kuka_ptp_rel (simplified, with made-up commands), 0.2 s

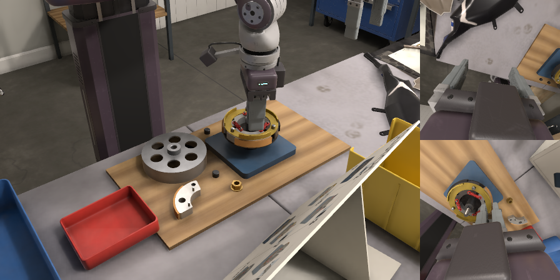R joints -27 54 26 65 0 34 -35, 482 30 118, 0 0 -100, 88 -47 0, 14. L joints 32 34 25 94 0 26 -21, 404 400 192, 1 1 -100, 18 -98 -1, 94. Torso joints 789. Base. Camera 1022 -412 596, -68 42 -60, 54 84 -2

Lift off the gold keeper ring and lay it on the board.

R: PTP_REL {A1 0.11, A2 1.02, A3 -0.20, A4 -0.83, A5 0.21, A6 -0.08, A7 -0.65}
